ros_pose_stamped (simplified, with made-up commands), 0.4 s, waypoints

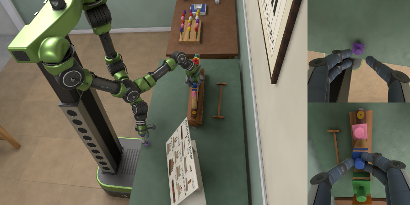R 592 176 283, 6 1 -100, -100 -4 -6, 14, tips 0 -18 145, 12 13 144, -12 13 145. L 293 -118 80, 0 0 -100, 10 -100 0, 26, tips 0 22 145, 12 -21 147, -12 -21 146. Base. Camera 695 -962 1481, -21 62 -76, 98 16 -14
right_pose: {position: {x: 0.5925, y: 0.1757, z: 0.2828}, orientation: {x: -0.721, y: 0.692, z: -0.018, w: 0.024}}
right_gripper: {position: 0.0141}
right_thumb: {thumb_x: 0.0000, thumb_y: -0.0182, thumb_z: 0.1453}
right_index: {index_x: 0.0115, index_y: 0.0133, index_z: 0.1443}
right_middle: {middle_x: -0.0115, middle_y: 0.0127, middle_z: 0.1445}
left_pose: {position: {x: 0.2933, y: -0.1182, z: 0.0803}, orientation: {x: 0.999, y: 0.049, z: -0.001, w: 0.001}}
left_gripper: {position: 0.0256}
left_thumb: {thumb_x: 0.0000, thumb_y: 0.0220, thumb_z: 0.1453}
left_index: {index_x: 0.0115, index_y: -0.0206, index_z: 0.1467}
left_middle: {middle_x: -0.0115, middle_y: -0.0208, middle_z: 0.1464}
base: {forward: 0.0000, left: 0.0000, turn_left: 0.000}

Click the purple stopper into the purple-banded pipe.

right_pose: {position: {x: 0.5917, y: 0.1750, z: 0.3090}, orientation: {x: -0.721, y: 0.692, z: -0.018, w: 0.025}}
right_gripper: {position: 0.0347}
right_thumb: {thumb_x: 0.0000, thumb_y: -0.0262, thumb_z: 0.1452}
right_index: {index_x: 0.0115, index_y: 0.0250, index_z: 0.1466}
right_middle: {middle_x: -0.0115, middle_y: 0.0250, middle_z: 0.1469}
left_pose: {position: {x: 0.2925, y: -0.1190, z: 0.0806}, orientation: {x: 0.999, y: 0.049, z: -0.002, w: -0.001}}
left_gripper: {position: 0.0260}
left_thumb: {thumb_x: 0.0000, thumb_y: 0.0222, thumb_z: 0.1452}
left_index: {index_x: 0.0115, index_y: -0.0207, index_z: 0.1466}
left_middle: {middle_x: -0.0115, middle_y: -0.0211, middle_z: 0.1465}
base: {forward: -0.0005, left: -0.0005, turn_left: 0.000}
